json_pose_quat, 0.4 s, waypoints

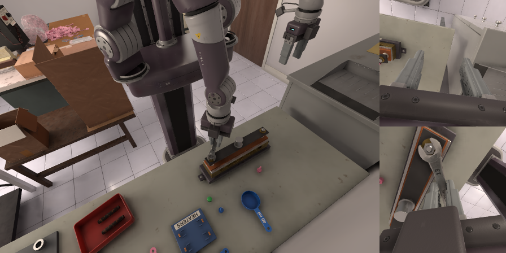R 346 -28 937, -2 -2 -100, -79 -61 2, 14. L 267 349 1093, -1 -1 -100, -1 100 -1, 60. Base. Camera 632 -238 1436, -60 25 -76, 48 87 -9
{"right": {"position": [0.346, -0.028, 0.937], "rotation": [0.012, 0.898, -0.441, -0.003], "gripper": 0.014}, "left": {"position": [0.267, 0.349, 1.093], "rotation": [0.005, 0.003, -1.000, 0.003], "gripper": 0.060}, "base": [0.000, 0.000, 0.000]}

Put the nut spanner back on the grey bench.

{"right": {"position": [0.356, -0.025, 0.937], "rotation": [0.000, 0.884, -0.467, 0.004], "gripper": 0.000}, "left": {"position": [0.269, 0.349, 1.092], "rotation": [0.006, 0.003, -1.000, 0.003]}, "base": [0.000, 0.000, -0.001]}
